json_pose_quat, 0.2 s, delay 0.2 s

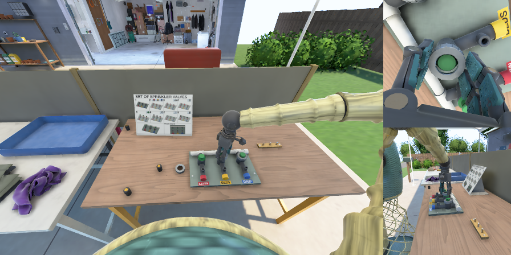R 568 -177 99, 0 0 -100, -79 62 0, 51. Base. Head 0 41. Camera 134 -1 666, 76 -1 -65, -1 -100 0
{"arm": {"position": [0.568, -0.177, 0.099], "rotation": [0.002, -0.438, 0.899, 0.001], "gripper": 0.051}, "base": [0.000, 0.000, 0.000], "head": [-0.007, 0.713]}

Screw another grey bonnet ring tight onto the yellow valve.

{"arm": {"position": [0.568, -0.176, 0.088], "gripper": 0.045}}
